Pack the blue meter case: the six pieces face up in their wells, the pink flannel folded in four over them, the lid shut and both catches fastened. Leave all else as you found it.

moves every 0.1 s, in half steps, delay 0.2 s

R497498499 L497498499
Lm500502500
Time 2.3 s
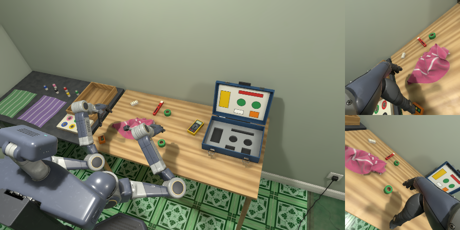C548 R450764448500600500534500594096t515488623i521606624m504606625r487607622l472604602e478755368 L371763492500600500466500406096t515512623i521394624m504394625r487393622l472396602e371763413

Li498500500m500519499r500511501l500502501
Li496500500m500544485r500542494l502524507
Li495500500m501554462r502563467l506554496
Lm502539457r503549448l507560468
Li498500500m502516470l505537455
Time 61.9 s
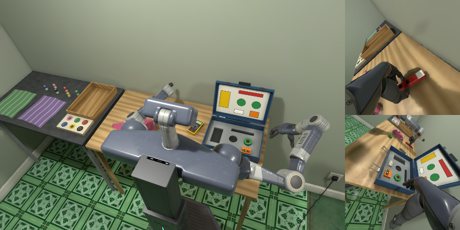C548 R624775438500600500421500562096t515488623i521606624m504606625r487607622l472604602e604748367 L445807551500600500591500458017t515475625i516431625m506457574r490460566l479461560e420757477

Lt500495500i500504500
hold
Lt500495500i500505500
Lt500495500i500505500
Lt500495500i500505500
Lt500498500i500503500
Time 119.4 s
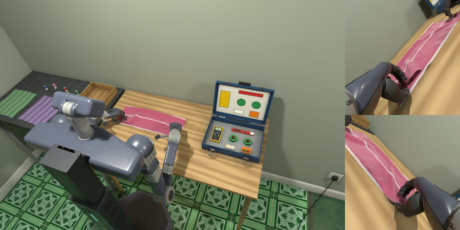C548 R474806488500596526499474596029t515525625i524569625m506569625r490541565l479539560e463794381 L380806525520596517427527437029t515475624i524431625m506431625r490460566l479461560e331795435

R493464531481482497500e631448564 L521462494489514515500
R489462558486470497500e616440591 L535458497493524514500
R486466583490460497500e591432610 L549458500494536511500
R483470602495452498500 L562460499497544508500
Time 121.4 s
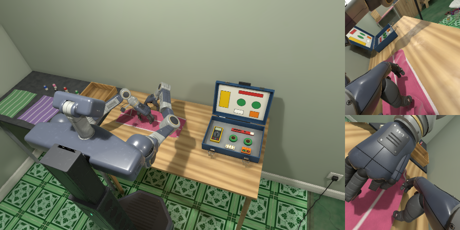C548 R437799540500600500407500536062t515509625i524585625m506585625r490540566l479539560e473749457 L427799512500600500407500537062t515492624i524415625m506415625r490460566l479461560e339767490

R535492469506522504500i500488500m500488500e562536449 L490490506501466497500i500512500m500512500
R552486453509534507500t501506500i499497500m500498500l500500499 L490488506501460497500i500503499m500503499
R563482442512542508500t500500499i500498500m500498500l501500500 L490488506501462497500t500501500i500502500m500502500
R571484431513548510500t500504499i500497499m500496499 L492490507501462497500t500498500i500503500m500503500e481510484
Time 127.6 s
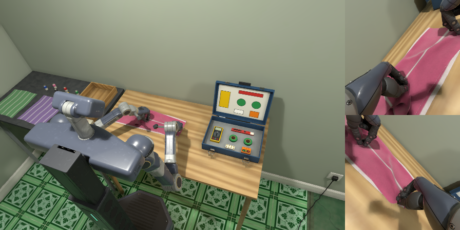C548 R475809489500600500517499599000t515543625i525545624m507551626r490540563l479539557e472792393 L426808522504600503427505431000t515463626i521449626m506450626r490460561l479461555e337782474

Rr500500497l500500498 Lr500499497l500499498
Rr500500497l500500498 Ll500499498
R499502498 L497496499
R500492500503500501500r499501498l500501498 L496478501503500497500r499499499l500499499
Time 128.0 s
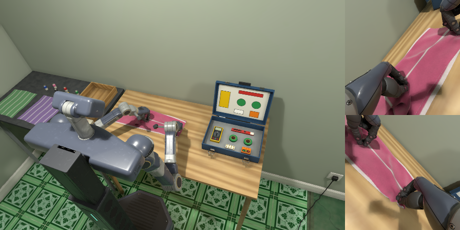C548 R475809489500600501517499599000t516545625i525547625m506550626r491540559l479539554e472792393 L426808522504600503427505431000t515463626i521449626m506450626r491460558l479460553e337782474

R500480500 L491458506505500496500
R501472502506500500500l500501499 L482442509506500493500r500498499l500499499
R500470504507498497500r500502499l500501499 L470436516508500493500i498518492
R500466506508498499500e521492504 L458442525508500493500r500498499e473488507
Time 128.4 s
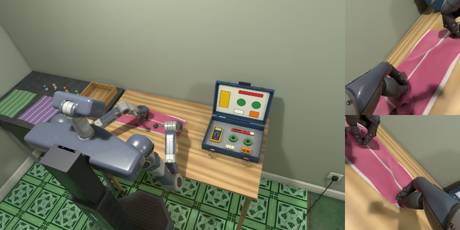C548 R476806490500600502516498599000t516545625i525547625m506550626r490540557l479540552e473791394 L425802524506600506428508432000t515463625i521449626m506450626r490459557l478459551e335781475

R501464508510498498500l500501499 L449454533506500493500e467490503
R502470510510498498500r500501499 L445464535506500493500e467496494
R501476508508496499500 L447470534506500493500i495517493e470498490
R503480507506496500500 L459476527504500494500e477498492
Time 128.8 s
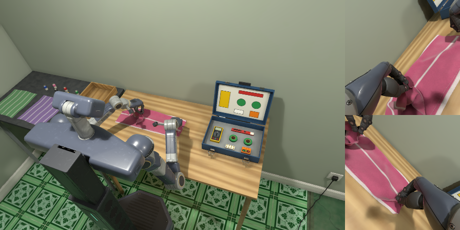C548 R476799492502600509515491598000t516545625i525547625m506550626r490542556l478541551e477790395 L416790530511599511428516432000t517463626i524449626m506451626r490457556l478459551e329780474

R503482507506498500500 L473484517503500497500e485498495
L486492508e491498499
hold
hold
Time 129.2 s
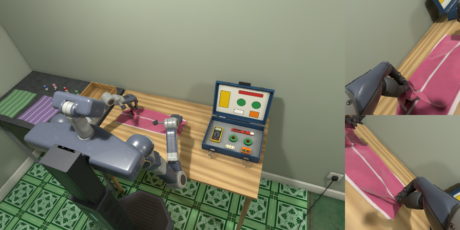C548 R477795494502599514513486598000t516545625i525547625m506550626r490543556l478542550e478789395 L408786536515598514429521433000t516463626i521450626m505452625r490457556l478459551e325779473

hold
hold
R499498498
hold
R501498497
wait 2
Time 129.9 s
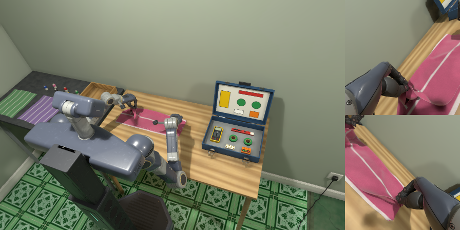C548 R477795494502599514513486598000t516545625i525547625m506550626r490543556l478542550e478789395 L408786536515598514429520433000t516463626i521450626m505452625r490457556l478459551e325779473

R500496500 L497498499502500499500
R504484511504498499500 L486488508503500497500
R509468522506498500500 L476478520503500497500
R515452533511498500500 L465470531504500494500
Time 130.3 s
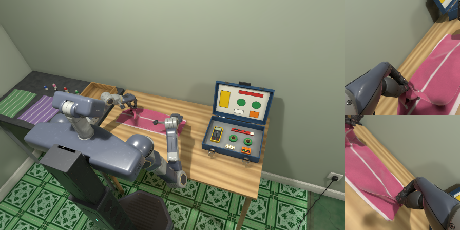C548 R477794495502599515512485598000t516545625i525547625m506550626r490543556l478542550e480788396 L407785536516598515429522433000t516463626i521450626m505452625r490457556l478459551e324779473

R517442543513496499500 L459464538506500493500
R519438548513494499500 L457458543508498493500
R522438549514494499500t504528486 L461460548508500493500
R523444553514496499500 L468462554508500493500
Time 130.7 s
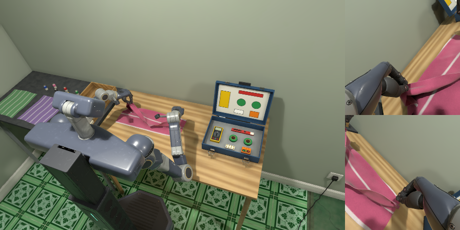C548 R481782505502597523509477597000t515548624i525547625m506547625r490543556l478542550e489782404 L399778545520596519431528434000t516463626i521450626m505452625r490457556l478459551e321777475

R526450559514496499500e533462539 L472462559508500493500
R528456564514496499500t500495501i499503501m501504501r500500503l501499502 L480464562508500493500
R529462566514496499500r500499506l501498505 L489468563508500493500e499468530
R528468564514496499500r500498507l501498506 L497474562508500493500e504470531
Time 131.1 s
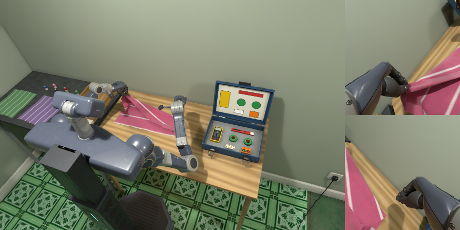C548 R487770518502595533506467594000t516548624i525548625m506547625r490542556l478541551e496774413 L393769559525594524432535436000t516463626i521449626m505452625r490457556l478459551e319771480

R526474561513496499500r500498506l500499505 L499476556506498493500
R521482548511496500500t500497500m500503501l500500503 L503482544504498494500
R514486531508498499500t500496500i499500500m499503501r500500502l500500502 L504486531505500496500
R507494512t500496500 L501492514
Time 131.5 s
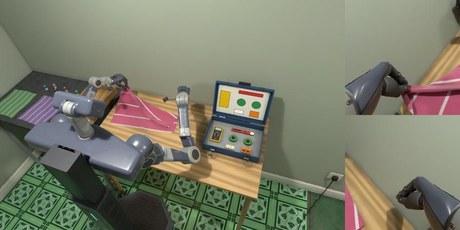C548 R492765532501591541502459591000t516547624i525551626m506548625r490540564l479539558e498768421 L393765571530591528434541437000t516463626i521449626m505452625r490457556l478459551e321765486

Rt501497499i500499499
Rt501499499
R499498498t501500499m499503501r500500498l500500499
Rr500500497l500500498
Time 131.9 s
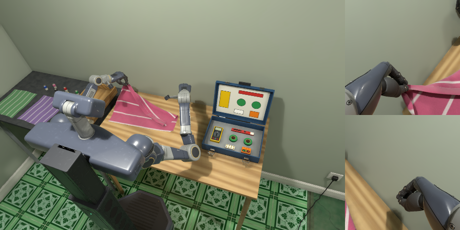C548 R493764534501591542502458591000t516546622i525551626m505548624r490540565l479539559e498767421 L393764574530591529434542438000t516463626i521449626m505452625r490457556l478459551e321765487

R491506495498500501500t501497501i500501501m499505502r500500498
R475520486492502501500t501486502i501509502m500513503r500500501l501500500
R456534477486504501500t500475502i501518501m500521502l500500502
R443548471481504501500t500476501i501519500m501517500r500500502l500500502
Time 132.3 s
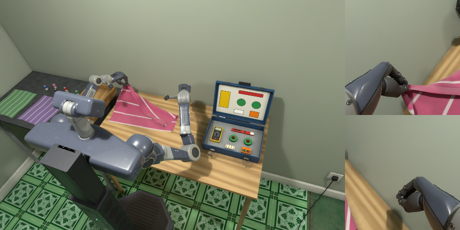C548 R491766533501592540503460592000t517542623i526555627m504554626r490540563l479539557e497768421 L393764574530591529434542437000t516463626i521449626m505452625r490457556l478459551e321765487

R435554468478504500500t499485500i500515498m501515499r500500502l500500502
R433556467477504501500i498508498m501508499e484512504
R433556467477504503500e486510508
R433556467477504503500
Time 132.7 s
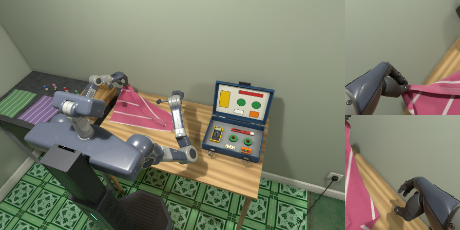C548 R477778526501597525506475597040t516519624i526574626m505574626r490540566l479539559e493772421 L393764574530591529434542437000t516463626i521450626m505452625r490457556l478459551e321765487

R433556467477504501500m501500500
R435554468477504501500t499501501i499499500m501499500
R446546472481504501500
R460536480486502501500
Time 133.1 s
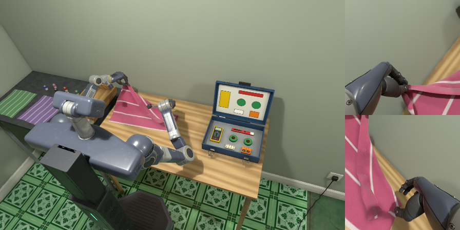C548 R463791519501600508510492599042t516518624i524575626m506575625r490540566l479539560e489775423 L393764574530591529434542437000t516463626i521450626m505452625r490457556l478459551e321765487

R475520486490502502500
R491508493
hold
hold
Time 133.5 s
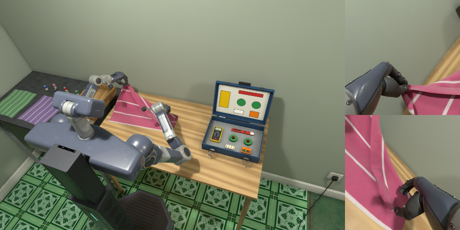C548 R457796515500600500512500599040t515519625i523574626m506575625r490540566l479539560e486776425 L393764574530591529434542437000t516463626i521450626m505452625r490457556l478459551e321765487

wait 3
R501498497
hold
R501498497
hold
hold
R495518493500520500500
R491538488500540500500
R489544489500536500500
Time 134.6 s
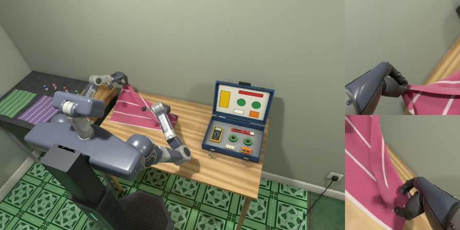C548 R457796515500600500514500599040t515519625i523574626m506575625r490540566l479539560e485777425 L393764574530591529434542437000t516463626i521450626m505452625r490457556l478459551e321765487

R493538494502524499500
R499532496e493506494
R500526496500504500500
R501514497
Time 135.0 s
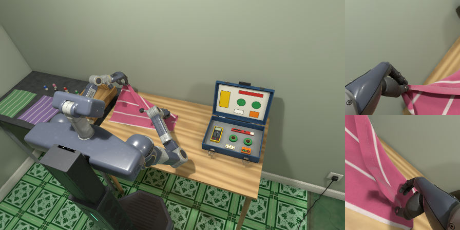C548 R455805514500600500536500593040t515519625i523574626m506575625r490540566l479539560e480781423 L393764574530591529434542437000t516463626i521450626m505452625r490457556l478459551e321765487

R499504498
hold
hold
Rt500505500i500494500m500495500
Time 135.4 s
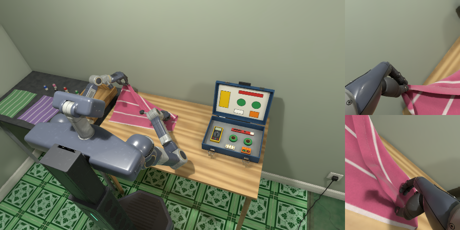C548 R455808514500600500537500593040t515519625i523574626m506575625r490540566l479539560e480782422 L393764574530591529434542437000t516463626i521450626m505452625r490457556l478459551e321765487

R501498497
Rt500505500i500494500m500495500
Rt500505500i500494500m500495500
Rt500505500i500494500m500495500
Rt500505500i500494500m500495500
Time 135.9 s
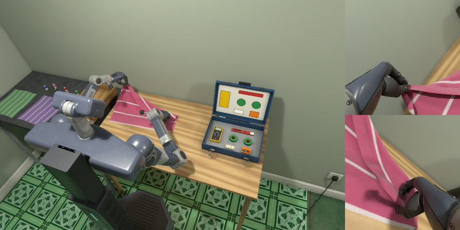C548 R455808514500600500537500593029t515524625i523567626m506569625r490540566l479539560e480782422 L393764574530591529434542437000t516463626i521450626m505452625r490457556l478459551e321765487

Rt500506500i500494500m500494500
Rt500505500i500494500m500494500
Rt500506500i500494500m500494500
Rt500506500i500493500m500494500
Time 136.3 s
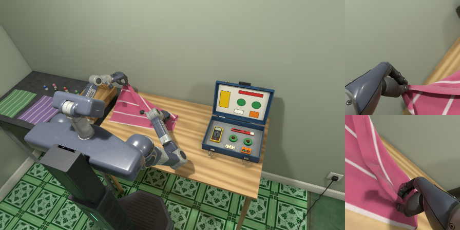C548 R455808514500600500537500593015t515531625i524560626m506562626r490540566l479539560e480782422 L393764574530591529434542437000t516463626i521450626m505452625r490457556l478459551e321765487

Rt500506499i500493499m500494499
Rt499507499i500492498m500494499
Rt499508499i500493498m500493499
Rt499503499
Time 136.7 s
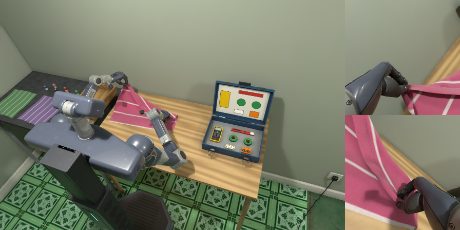C548 R455808514500600500537500593005t516534625i524552626m506557626r490540566l479539560e480782422 L393764574530591529434542437000t516463626i521450626m505452625r490457556l478459551e321765487

Rt500511497i498496499m499494498
Rt501524492i496491497m499489494r500500498l500500498
Rt503534486i494486494m498485491r500500497l501500497
Rt503536484i495484493m498483490
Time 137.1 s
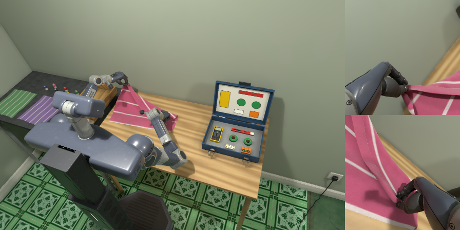C548 R455808514500600500537500593004t515534626i525550626m506555627r490540566l479539560e480782422 L393764574530591529434542437000t516463626i521450626m505452625r490457556l478459551e321765487

Rt503534484r500500497l501501497
Rm502486492r500500497
Rl500500498
Ri499483492r500500497l500500498
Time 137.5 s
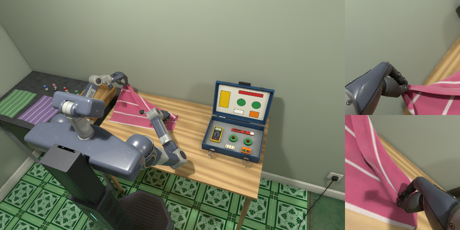C548 R455807514500600500537500593000t514537625i519551626m507550624r490540562l479540556e480781422 L393764573530591529434542437000t516463626i521450626m505452625r490457556l478459551e321765487

Rl500500498
Rr500501497l500501498
R504488494502496499500i495485493l500501498 L498486490502500499500
R508466488506494500500r499501498 L496470478501502497500
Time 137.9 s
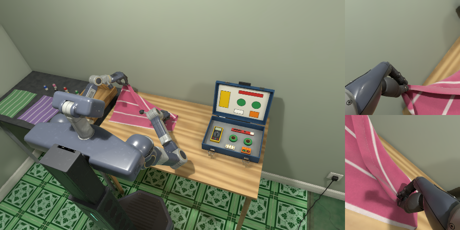C548 R455807514500600501537500593000t514537625i525549625m505551625r491540559l479540553e480781422 L393764574530591529434542437000t516463626i521450626m505452625r490457556l478459551e321765487

R512436482513490499500r499501499l500501499 L492454464501504497500
R513412480514486499500 L490438454503504497500
R516400476516482498500r500502499e529484491 L485432448503504497500e477486496
R517398472519482499500e532482489 L483432442503506497500e474486495
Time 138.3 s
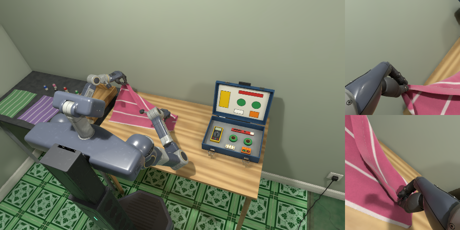C548 R457798512500600507531493595000t513539624i524549625m505550624r490542556l478541551e483781420 L392757568533590530434544439000t516463626i521450626m505452625r490457556l478459551e319764486

R515400468519482499500 L483434436503506497500e475490493
R515400462517482500500 L481438432502506495500e477492492
R514402454517482500500 L480444428502506495500e476494488
R511406448519482499500 L477448425503506497500
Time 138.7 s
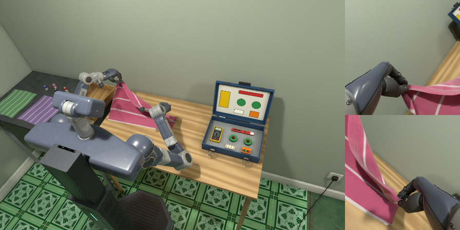C548 R460775506499598521517480596000t513539624i524549625m505550624r490543556l478542551e490777417 L388742555536588531433548443000t516463626i521450626m505452625r490457556l478459551e313762484

R511410442519482499500 L474454420503506497500
R511414435517482500500 L474460418502506495500
R510414434516482498500 L474464418502506495500
R510416434517482500500 L473466416503506497500e473500476
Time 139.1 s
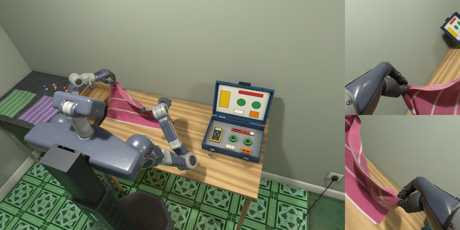C548 R463754495497594534504466594000t513539624i524549625m505550624r490543556l478542551e495775412 L383731539540586532432551447000t516463626i521450626m505452625r490457556l478459551e308762480

R510416434517482500500 L473468416503506497500e473498476
R510414434517482500500 L474468418502506495500e476498477
R511418437517484500500 L475470422502506495500
R511424442517484500500 L475472428501506497500
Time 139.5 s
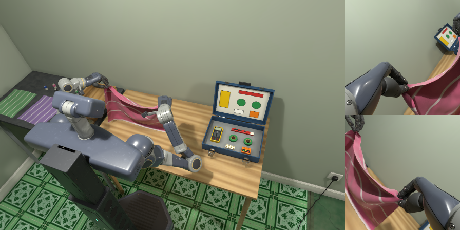C548 R465736481493588546491453588000t513539624i524549625m505550624r490543556l478542551e502768409 L377724521544584532432555451000t516463626i521450626m505452625r490457556l478459551e302763474

R509438451513486501500 L480478444501504497500
R506454465507490501500e522476489 L485482458501504497500
R503474481503494501500 L492490475
R501490493
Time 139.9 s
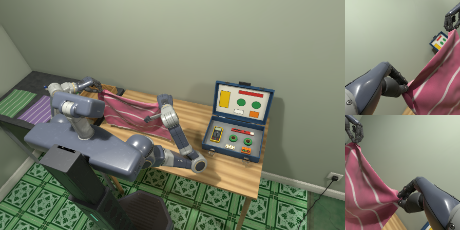C548 R466721470488583555481444581000t513539624i524549625m505550624r490543556l478542551e508762406 L373719507547582533432557454000t516463626i521450626m505452625r490457556l478459551e299762471

hold
hold
L499498498
R501502497 L499500498
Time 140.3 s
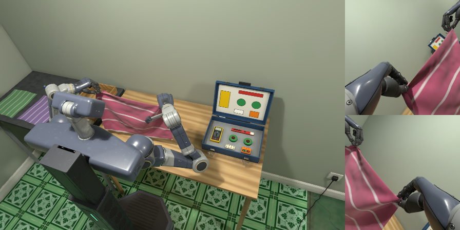C548 R467719468487583555480444580000t513539624i524549625m505550624r490543556l478542551e508761406 L372718505548582532432557455000t516463626i521450626m505452625r490457556l478459551e298761471

R501520497 L505520496
R503544497 L514544497
R507568501 L524564512
R513584512 L530574531499500503500
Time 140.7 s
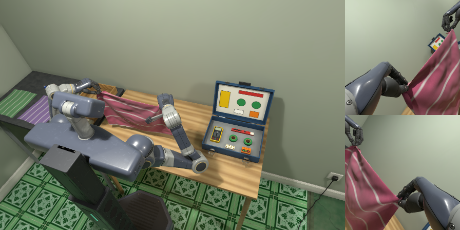C548 R467722468487582555480443580000t513539624i524549625m505550624r490543556l478542551e504768404 L373721505548582532432557455000t516463626i521450626m505452625r490457556l478459551e301766469

R522582532 L533572551498498505500e539544480
R530572553497502499500 L536562568498494505500e532528494
R532560569495508498500 L533552577497492503500e529516508
R533550577495514498500 L533546582497492503500e525506518
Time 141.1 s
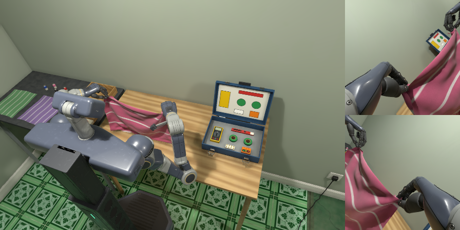C548 R471739474486583555481444580000t513539624i524549625m505550624r490543556l478542551e486784399 L380737514546583531431555453000t516463626i521450626m505452625r490457556l478459551e310777465

R532542580495516498500 L533544584498490505500e522500523
R531540582495516498500 L533544582498488505500e521496526
R531542582493516499500 L533546582498488505500
R530544581491516499500 L533548582497490508500
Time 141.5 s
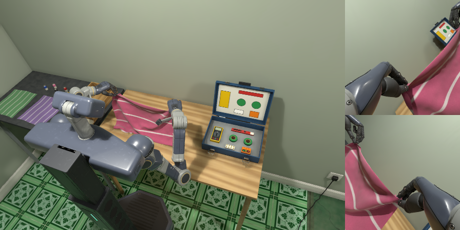C548 R478751491492585552488448584000t513539624i524549625m505550624r490543556l478542551e484786403 L387748532541586531432551447000t516463626i521450626m505452625r490457556l478459551e315777469

R532546580491518499500 L531552578495490509500
R531550578491518499500 L530556574494488507500
R527556573491512499500e509486527 L528562571496492506500
R525562568491508499500e510486524 L527568567495496509500
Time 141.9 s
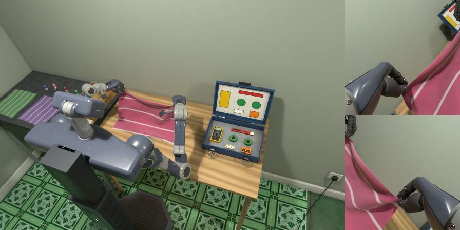C548 R485762509498589545498455589000t513539624i524549625m505550624r490543556l478542551e485783410 L394760550534589529434545440000t516463626i521450626m505452625r490457556l478459551e320775476

R525570561491504499500 L525574561493498509500
R523574558489502500500 L523576558494498507500
R520572550489502500500 L519574553494498507500e523486525
R518566545491502499500 L517570547494498507500e521482526
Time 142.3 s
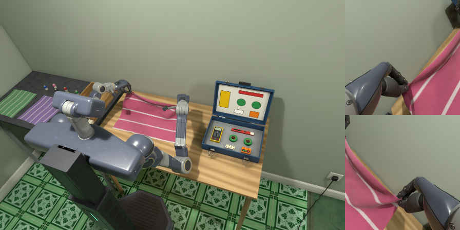C548 R491778523501593537501463593000t513539624i524549625m505550624r490543556l478542551e486781415 L400777564527593525432537436000t516463626i521450625m505452625r490457556l478459551e326773481

R517560536491500499500 L513562538494500507500
R514556529491500499500 L512556530495500509500
R510552526489502500500 L511554528495498509500
R508554525490502502500 L510554524494498507500
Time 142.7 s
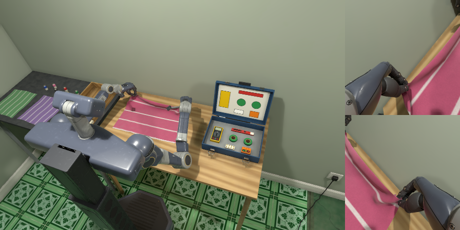C548 R494794532501596529501471596000t513539624i524549625m505550624r490543556l478542551e486778420 L404793573522596520430529435000t516463626i521450625m505452625r490457556l478459551e331770486

R508546520492500501500 L508548520494500507500
R506538515494500500500 L507538517496500506500
R503520507497500499500 L503520507
hold
